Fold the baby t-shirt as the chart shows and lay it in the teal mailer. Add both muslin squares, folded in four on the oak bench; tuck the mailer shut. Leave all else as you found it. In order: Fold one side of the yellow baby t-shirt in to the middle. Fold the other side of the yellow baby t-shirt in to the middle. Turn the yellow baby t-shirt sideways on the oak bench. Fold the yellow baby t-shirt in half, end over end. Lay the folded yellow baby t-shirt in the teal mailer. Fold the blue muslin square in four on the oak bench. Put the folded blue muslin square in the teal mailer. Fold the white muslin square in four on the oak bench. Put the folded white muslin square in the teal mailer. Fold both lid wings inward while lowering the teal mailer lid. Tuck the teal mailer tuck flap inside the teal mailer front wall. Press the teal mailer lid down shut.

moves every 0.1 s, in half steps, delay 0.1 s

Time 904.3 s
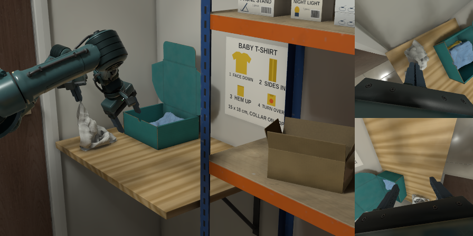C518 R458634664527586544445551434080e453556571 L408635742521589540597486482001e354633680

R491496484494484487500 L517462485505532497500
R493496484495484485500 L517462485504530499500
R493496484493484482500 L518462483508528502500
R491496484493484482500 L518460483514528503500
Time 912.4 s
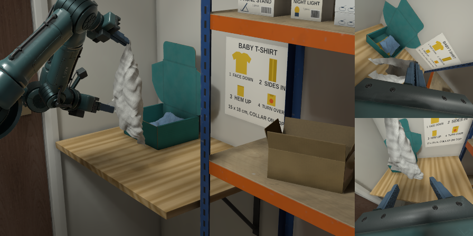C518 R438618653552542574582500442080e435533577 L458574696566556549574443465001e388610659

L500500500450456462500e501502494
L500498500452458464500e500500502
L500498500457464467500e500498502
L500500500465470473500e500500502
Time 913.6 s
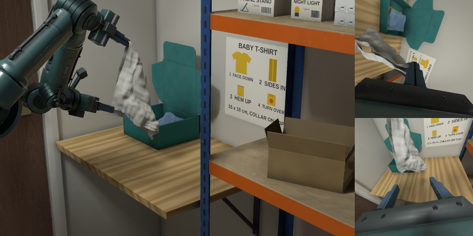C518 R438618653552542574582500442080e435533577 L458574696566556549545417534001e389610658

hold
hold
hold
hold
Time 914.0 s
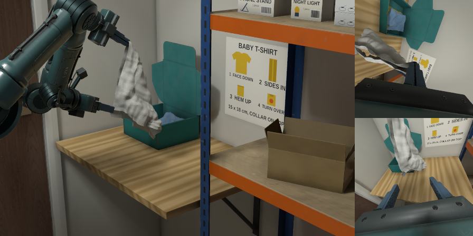C518 R438618653552542574582500442080e435533577 L458574696566556549545417534001e389610658

hold
hold
hold
hold
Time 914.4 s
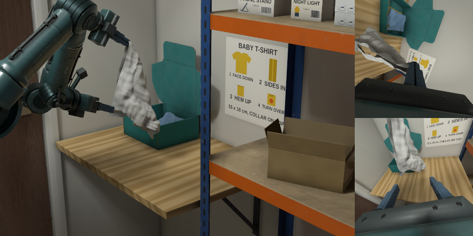C518 R438618653552542574582500442080e435533577 L458574696566556549545417534001e389610658

hold
hold
hold
hold
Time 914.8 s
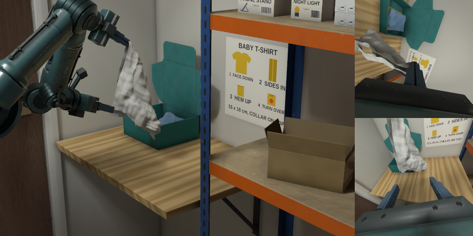C518 R438618653552542574582500442080e435533577 L458574696566556549545417534001e389610659

hold
hold
hold
hold
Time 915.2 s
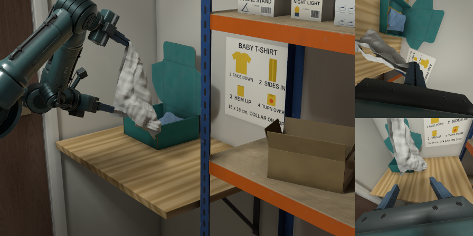C518 R438618653552542574582500442080e435533577 L458574696566556549545417534001e389610659

hold
hold
hold
hold
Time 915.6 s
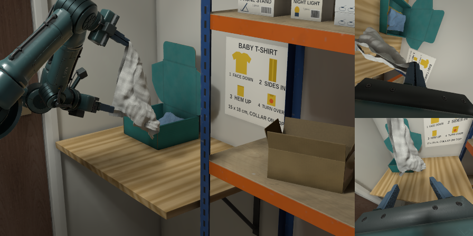C518 R438618653552542574582500442080e435533577 L458574696566556549545417534001e389610658

hold
hold
hold
hold
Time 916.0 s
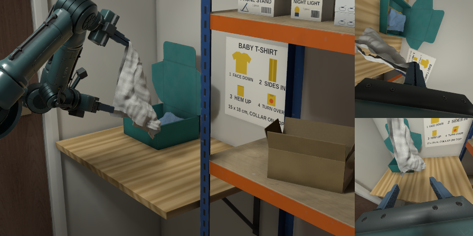C518 R438618653552542574582500442080e435533577 L458574696566556549545417534001e389610658

hold
hold
hold
hold
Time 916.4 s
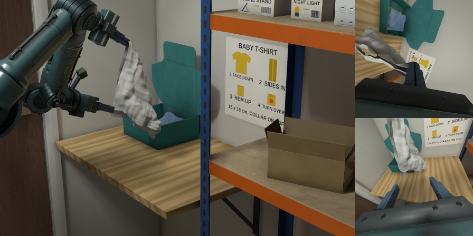C518 R438618653552542574582500442080e435533577 L458574696566556549545417534001e389610658

hold
hold
hold
hold
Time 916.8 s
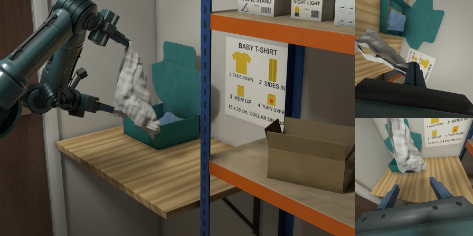C518 R438618653552542574582500442080e435533577 L458574696566556549545417534001e389610658

hold
hold
hold
Le495498513
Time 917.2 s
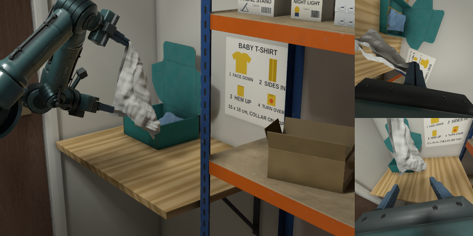C518 R438618653552542574582500442080e435533577 L458574696566556549545417534001e389610658

L500498500e483496544
Le473490568
Le467484573
L500498500e464478572
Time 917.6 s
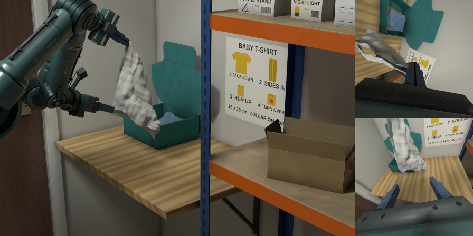C518 R438618653552542574582500442080e435533577 L458574696566556550545417533001e384608671

Le464470568
L500498500e463466564
Le462462560
L500498500e463454556
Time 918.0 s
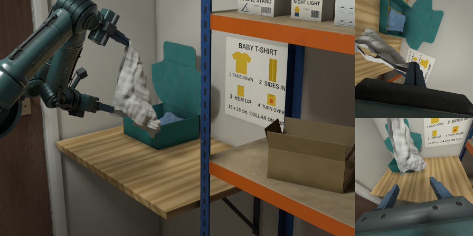C518 R438618653552542574582500442080e435533577 L458574696566556550545417533001e376601685

L500498500500500498500e461452552
Le463448546
hold
hold
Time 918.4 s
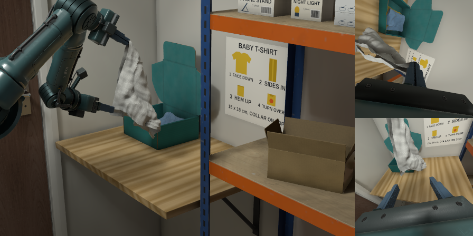C518 R438618653552542574582500442080e435533577 L458574696566556550545417533001e369591694

hold
hold
hold
hold
hold
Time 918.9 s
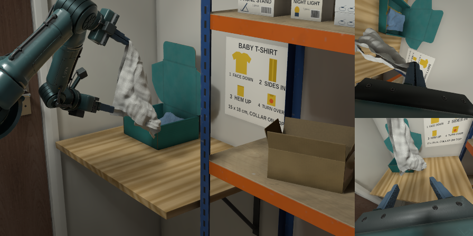C518 R438618653552542574582500442080e435533577 L458574696566556550545417533001e369591694

hold
R502504511500502500493
R502506523500506498500
R502510533502508498493 L500500500498500500500
R502512541505510497493
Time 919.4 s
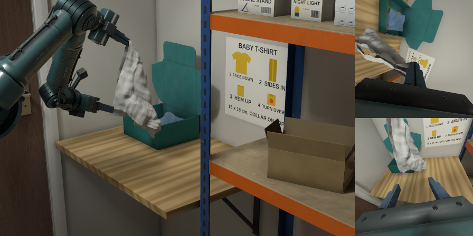C518 R438619656555541573580500440071e434536581 L458574696566556550545417533001e369591694

R504512544503512496493e495534538 L500500500
R504512544503510496493e504542531
R504512542505510497493e502540531
R504512542502510498493e500544531
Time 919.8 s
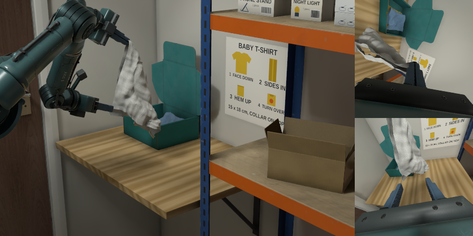C518 R439622666561538569575500434057e433544589 L458574696566556549545417534001e369591694

R502512543502510498493e505550525
R502512541503510496493e508556524
R503510535505510497493e504548521
R503508525502506498493e499532516
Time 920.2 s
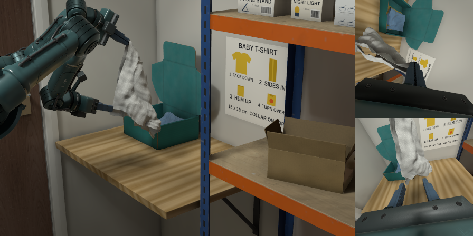C518 R440624675568535565569500428043e434555594 L458574696566556549545417534001e369591694

R500504512502502500493e498516508
R499500504500500500493e500504502
R500500500500500500492e500500500
Re500500500
